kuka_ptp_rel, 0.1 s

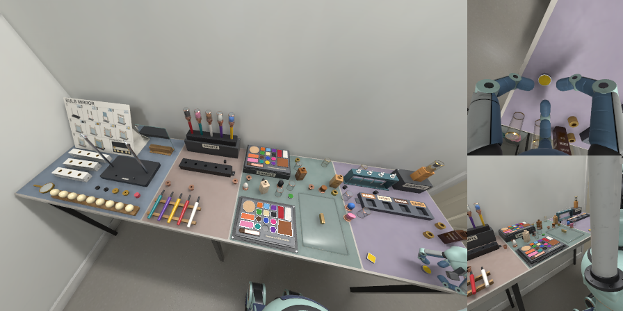R joints 60 42 98 11 37 -67, 242 -460 37, 0 0 -100, 100 -1 0, 39, tips 0 -27 133, 24 14 133, -24 14 133. Torso joints 284. Base. Camera 49 225 713, 65 12 -75, 18 -98 0

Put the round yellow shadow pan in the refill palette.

PTP_REL {A1 -0.03, A2 0.25, A3 -0.08, A4 0.03, A5 -0.17, A6 -0.01}
GRIP(37.1)
SET_thumb({thumb_x 0.0, thumb_y 0.9, thumb_z -1.0})
SET_index({index_x -0.9, index_y -1.0, index_z -1.1})
SET_middle({middle_x 0.9, middle_y -1.0, middle_z -1.1})
